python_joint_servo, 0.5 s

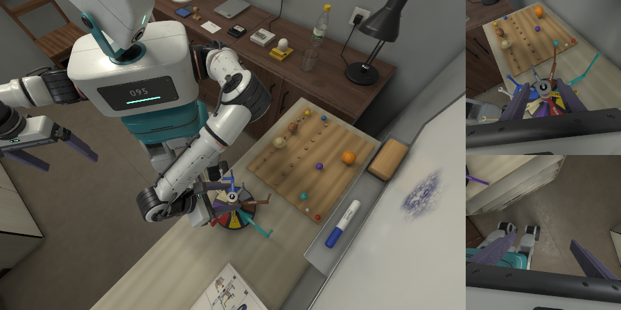R joints 127 61 -88 128 -53 105 -107, 283 -233 275, 0 0 -100, 0 -100 0, 128. L joints 115 8 -124 84 110 -106 -14, 443 202 152, -15 65 -74, 97 22 0, 62. Torso joints 368. Base. Camera 636 200 785, -47 5 -88, 19 98 -5
right.servo_j([2.224, 1.065, -1.533, 2.240, -0.927, 1.831, -1.873])
right.gripper.move(0.128)
left.servo_j([2.000, 0.146, -2.166, 1.474, 1.912, -1.851, -0.250])
left.gripper.move(0.062)
torso.move(0.368)
base.move(0.000, 0.000, 0.000)

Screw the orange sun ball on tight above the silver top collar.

right.servo_j([2.226, 1.064, -1.532, 2.240, -0.925, 1.832, -1.872])
left.servo_j([2.190, 0.557, -2.143, 1.813, 1.990, -1.744, -0.095])
left.gripper.move(0.061)
